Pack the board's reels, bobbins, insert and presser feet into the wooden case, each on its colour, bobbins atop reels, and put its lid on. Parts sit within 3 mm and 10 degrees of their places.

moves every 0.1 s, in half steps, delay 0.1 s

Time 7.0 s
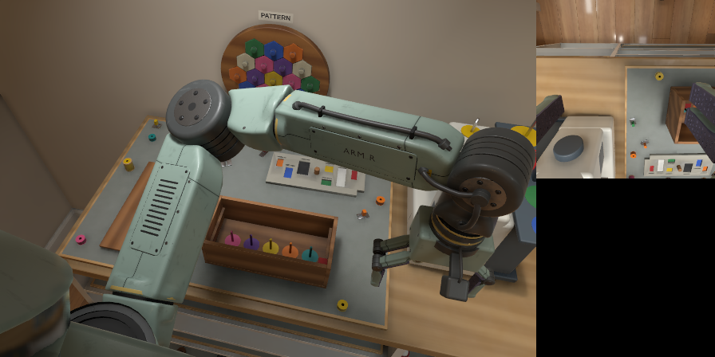C548 R556634320500600500403500523120e479593362

hold
B503503500
B511510500
B522520500
B531528500
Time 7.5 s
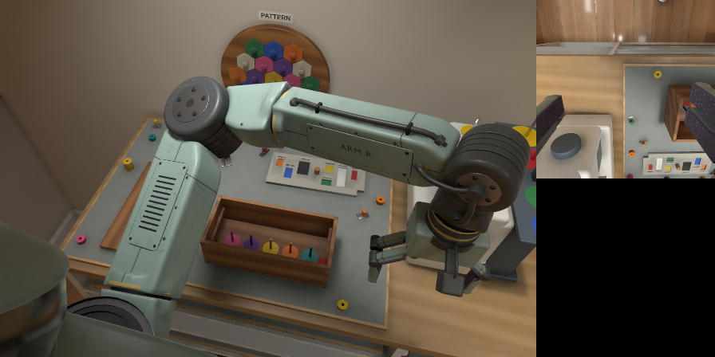C548 R553634325499600500403499523120e476593367

B535533500
B534532499
B529527499
B521519500
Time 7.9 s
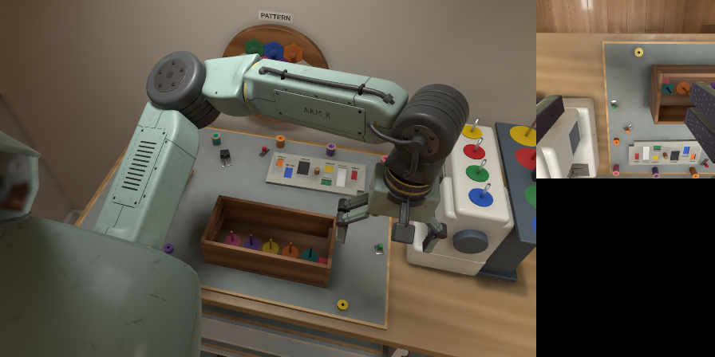C548 R544634342500600500403500523120e467593384

B510508500
hold
hold
hold
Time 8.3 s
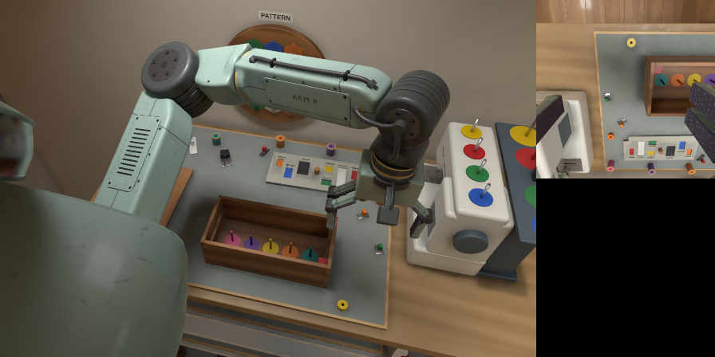C548 R543634344500600500403500523120e465593387

hold
hold
hold
R491504511500504500460
R482508524500510500460
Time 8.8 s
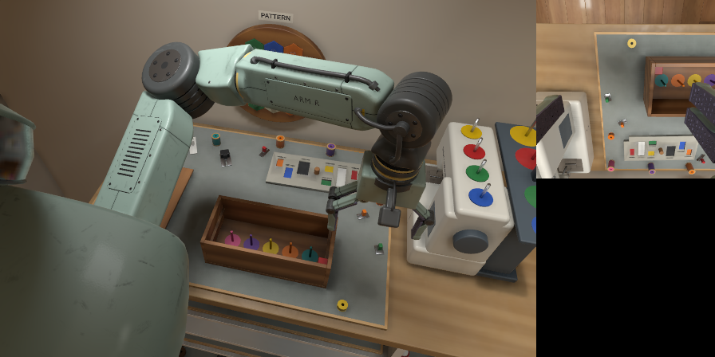C548 R542635345500600500403500525120e465594388

R469514544500518500460
R456520562500526500460
R446526578500530500460
R441528584500534500460e414524520
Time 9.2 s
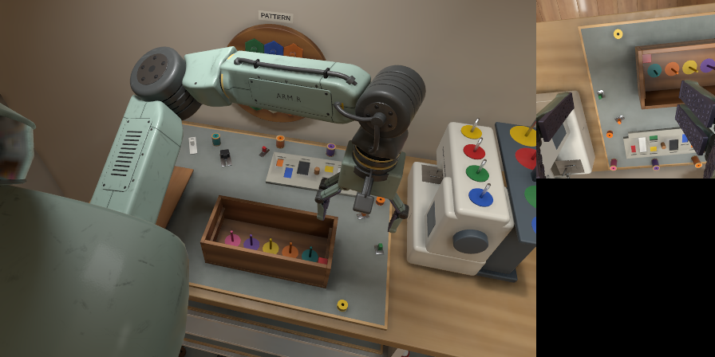C548 R535638355500600500408500538096e453601393

R439528587502534501460e406510511
R439528584502534501467e412512506
R439528587502536501500e412508500
R442528587502536501500e419514498
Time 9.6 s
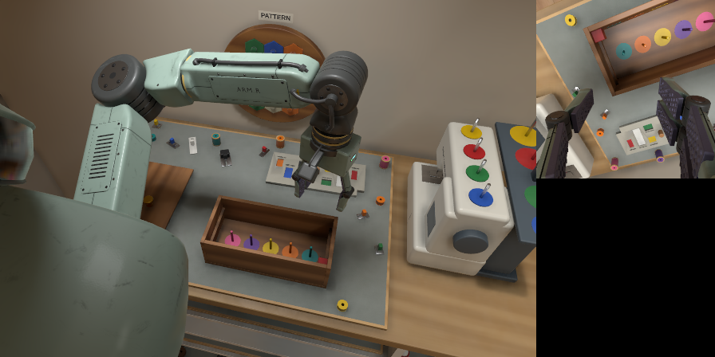C548 R522644373500600500420500560060e434604394

R439528587502536501500e426522496
R439528587500536500500e426510489
R438528588500536500500e431508487
R439528587502536501500e441520490
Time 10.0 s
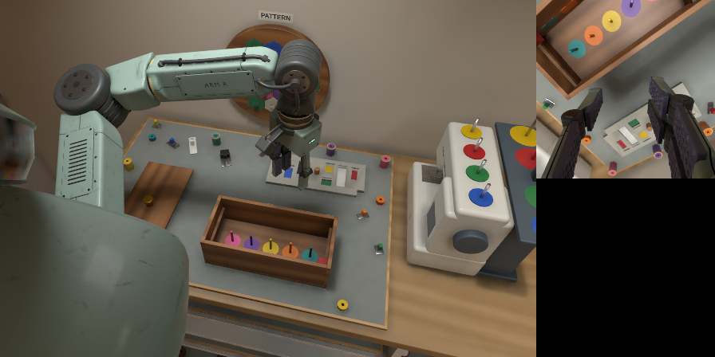C548 R509650392500600500438500579050e418607392

R439530587502536501500e451534493
R439530587502536501500e454528490
R440528585502534501500e456504484
R438528588502536501500e461498484
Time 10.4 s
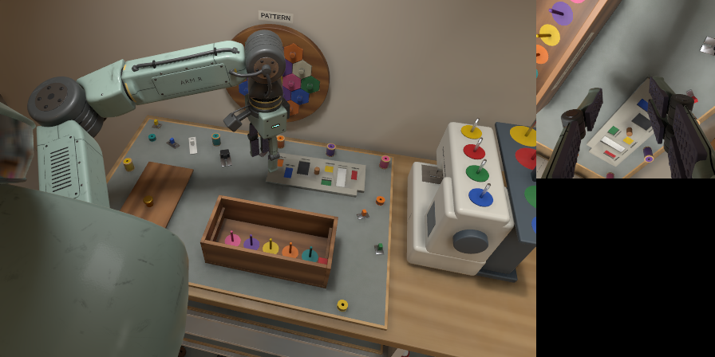C548 R495656410500600500461500592050e408612390

R438526588502536501500e468512489
R440528585502536501500e472526493
R441528584502534501500e483522496
R440528585500534500500e487520497
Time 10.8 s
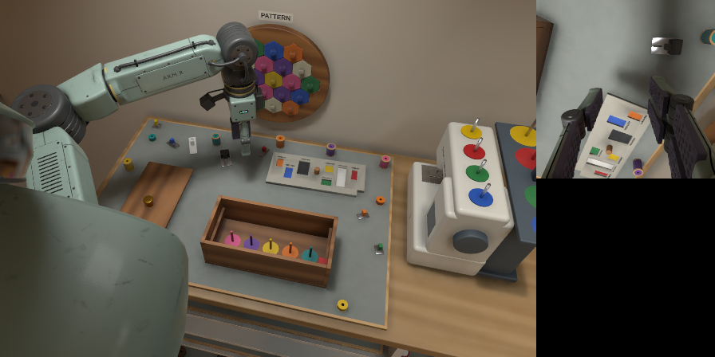C548 R482662428499600500486500599050e402616388

R440528588501536498500
R443528585503536500500
R446526578502532501500
R457520565502526501500
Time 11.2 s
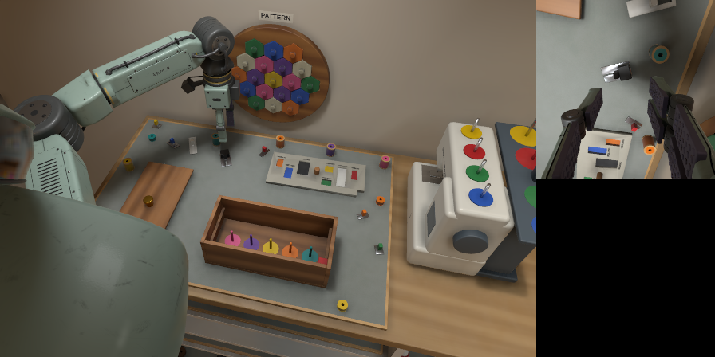C548 R469668446500600500511500599050e401620388

R470516546503520500500
R485508524503512500500
R494502511
Re502494501
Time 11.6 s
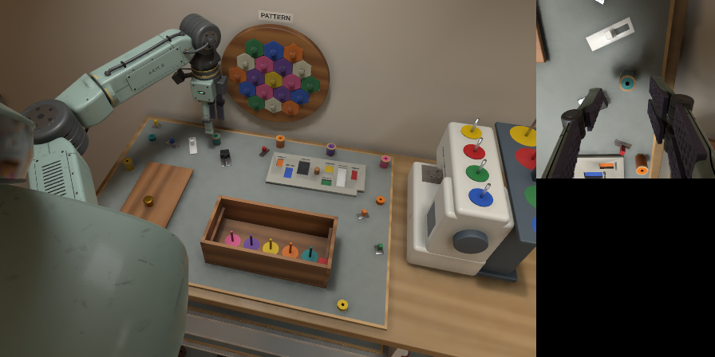C548 R463671455500600500523500597050e402622389

hold
hold
hold
hold
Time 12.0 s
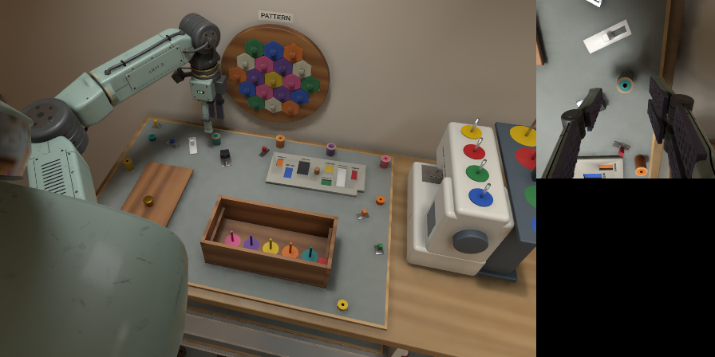C548 R463671455500600500523500597050e402621389

R504520498500500500491
R508542496
R507562498
R503564500e499530502
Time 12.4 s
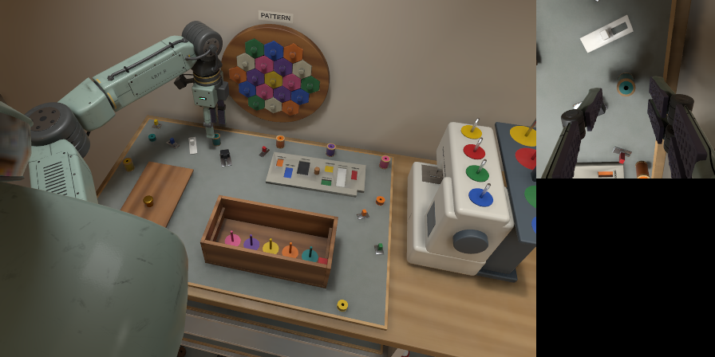C548 R464679454500600500523500597050e402626389

R500550500e498518499
R500530500500500500467
R500516500
R500506500
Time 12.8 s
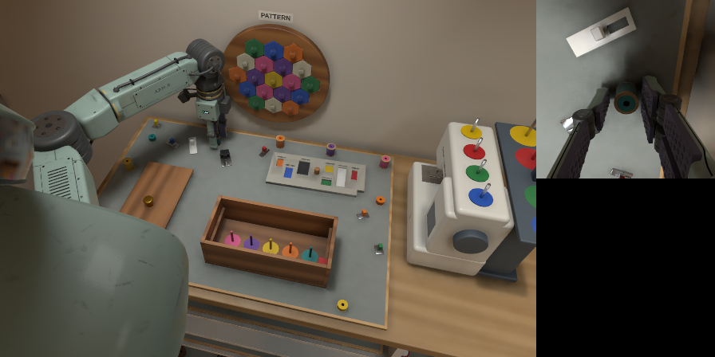C548 R464687454500600500523500597026e402629389

hold
R500502500
hold
R500502500500500500492
R500500500
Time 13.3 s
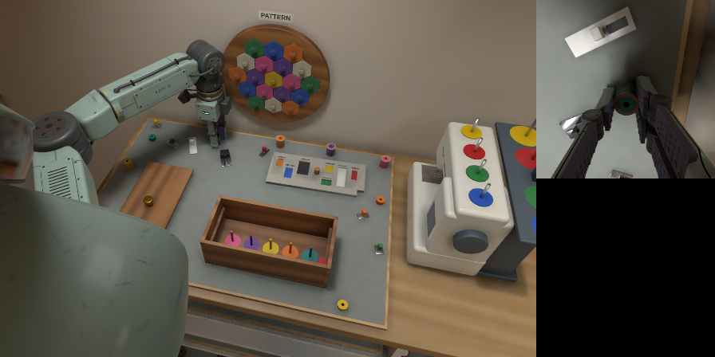C548 R464687454500600500523500597021e402629389

R500490500
R501474498
R505454494
R510440485
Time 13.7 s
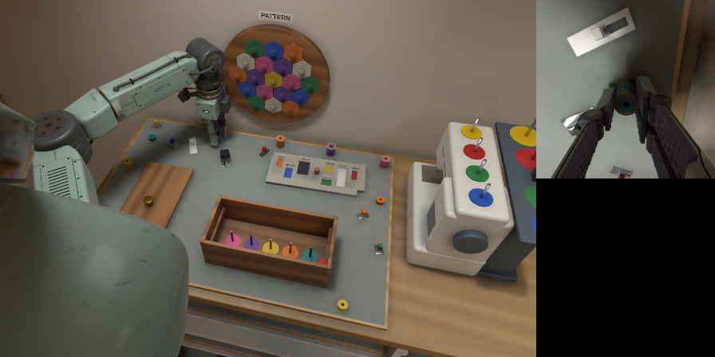C548 R464683454500600500523500597021e402627389

R521442465e494468495
R533454444e494470495
R547466427e494478495
R553478417
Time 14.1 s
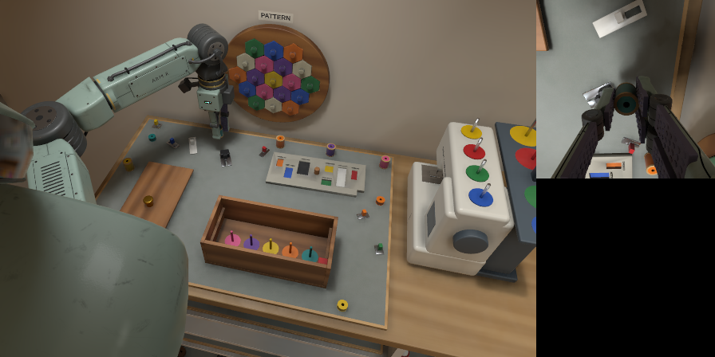C548 R470672446500600501523499597021e401621388

R554484412
R555484411
R557484409498500499500e510488503
R556486414e516484506
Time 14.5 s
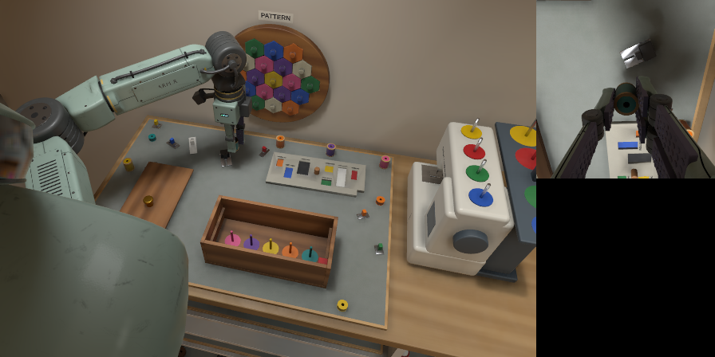C548 R482668427499600501523499597021e401619388

R557484412e524486509
R558484411e530486511
R555484411e534486512
R554486412e538488513
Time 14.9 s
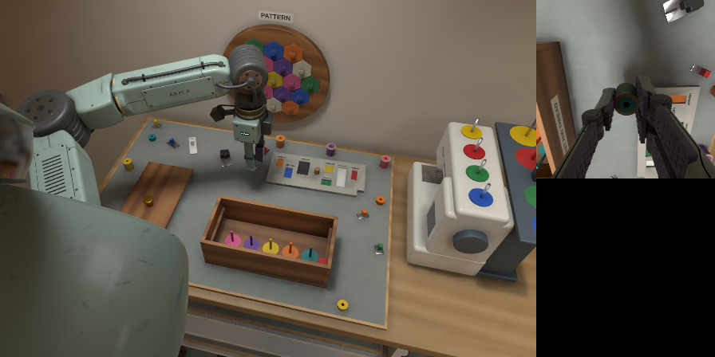C548 R494665409500600501523499597021e407616390

R555486411e545484514
R557486412e551482514
R556490414e557482513
R555496411e562484512
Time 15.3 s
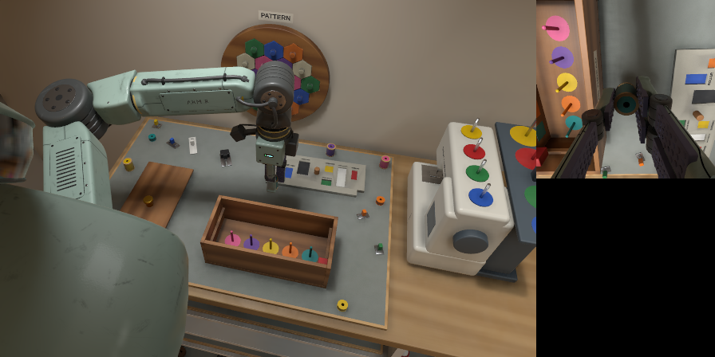C548 R507662388499600501523499597021e418612393

R554498412e566484511
R554500415e570486509
R549500421e567488506
R542500433e560488503
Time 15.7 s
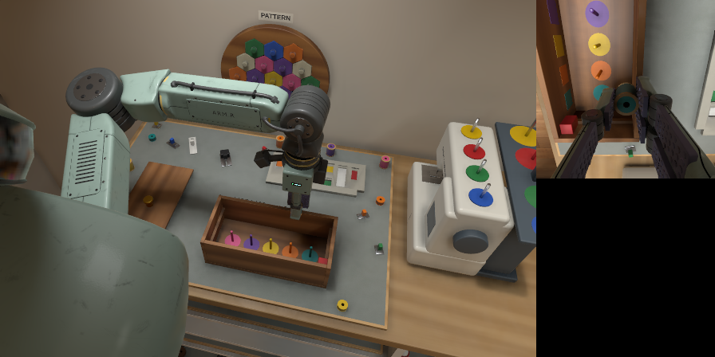C548 R517662372499600501523499597021e433608395

R529500452
R519500471
R507500488
hold
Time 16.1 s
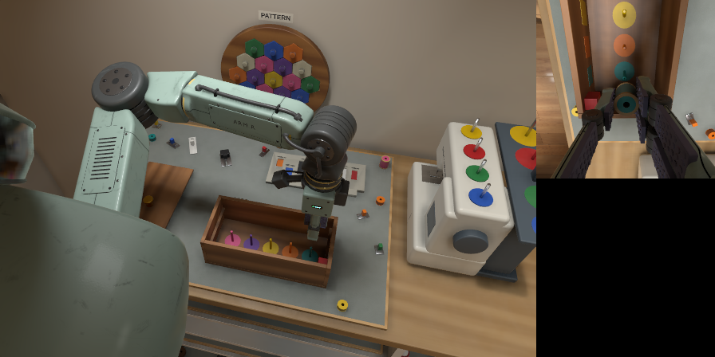C548 R523662363500600501523499597021e439607395

R500500500
hold
R500504500
R496518502502500504500
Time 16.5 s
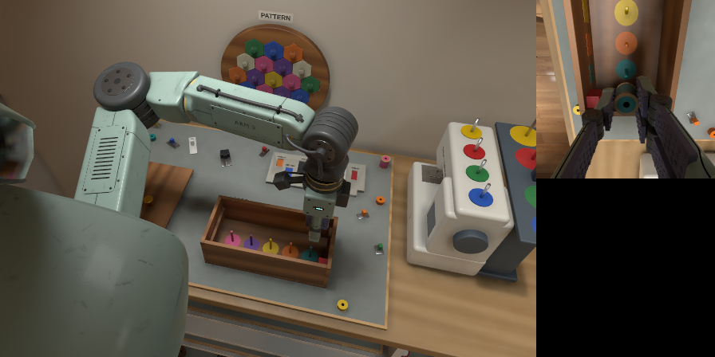C548 R523662363500600500523500597021e439607395

R495536503502500507500
R496552502502500507500
R498560499
R500546500e502518504
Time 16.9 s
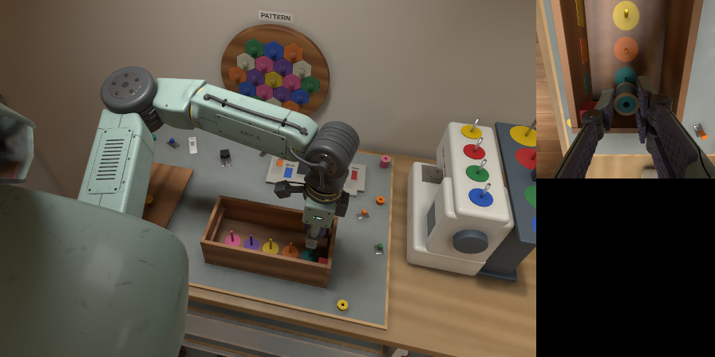C548 R522673363495600502523500597021e441611396

R500530500e502510501
R500518500e499506502
R498516499e499506502
hold
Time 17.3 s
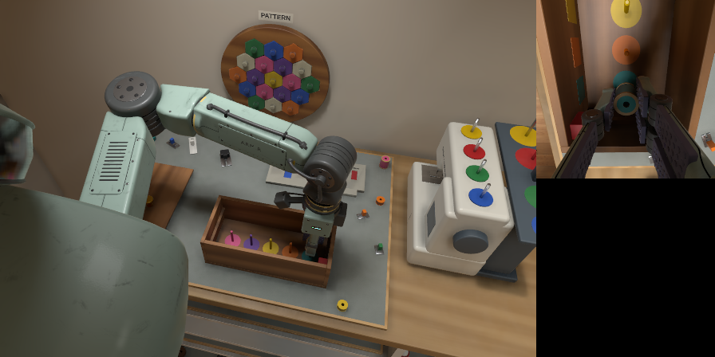C548 R522677363496600502523499597021e441613397

hold
hold
R497512500
R497524500
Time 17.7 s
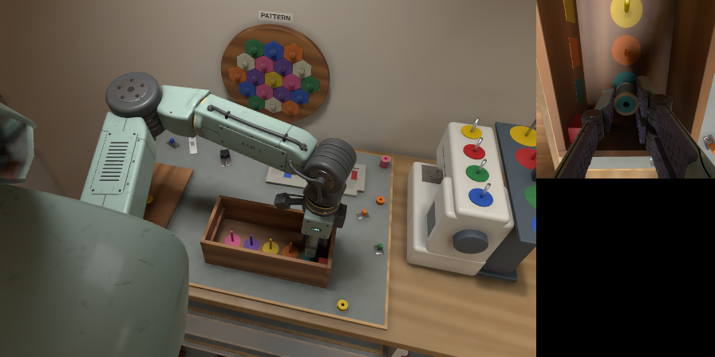C548 R522678363496600502523499597021e442614397

R497532500
R498532499
R498522499
R500512500499500502510
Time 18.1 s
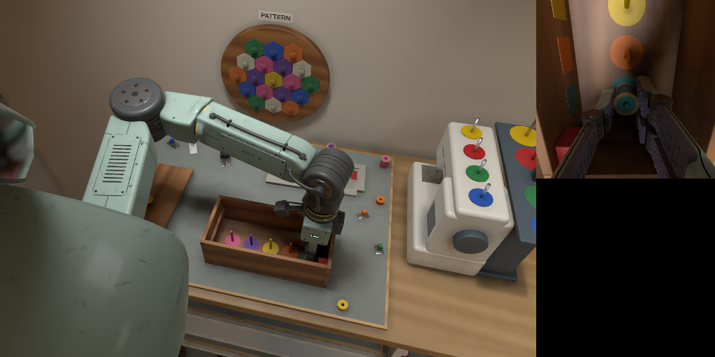C548 R522684363496600502523499597021e442617397

hold
hold
hold
R500496500
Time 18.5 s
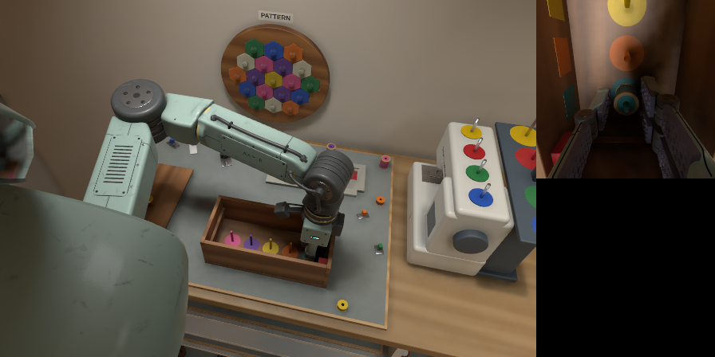C548 R522684363495600501523500597031e442618397

R496486502
R493472505501500498508
R485450509e478470495
R474430515e465462492
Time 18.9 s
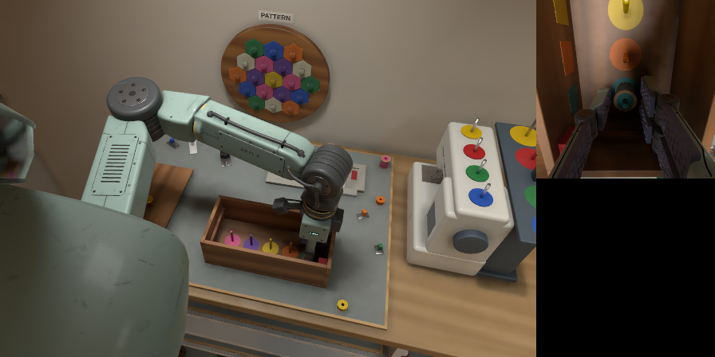C548 R520676364496600502523499597039e439614397

R464418522e454462490
R456422528e442468489
R444438537e431480487
R432462542e416496485
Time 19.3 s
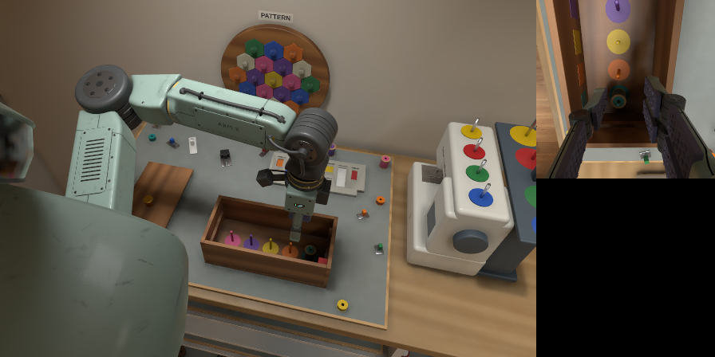C548 R511662370496600502523499597039e427608394

R418484549e404510481
R413500552e398518476
R409508557500500500500e396526469
R408508559e398528463
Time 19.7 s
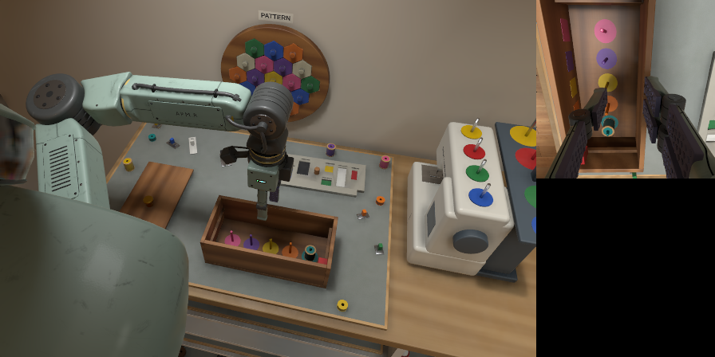C548 R493661381497600501523499597039e406611389

R409508557e405528458
R406508557500500500500e408504445
R406510557e412488438
R410512556500500500500e426496442
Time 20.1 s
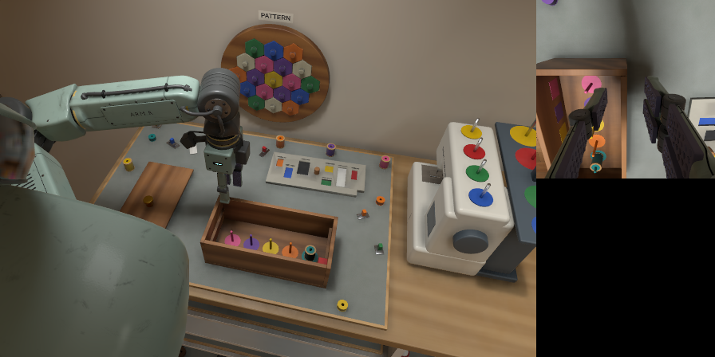C548 R474663392498600501523500597039e386614378

R409516557e435516447
R409520557e443526450
R407520556500500500500e450526451
R411520554e456528456
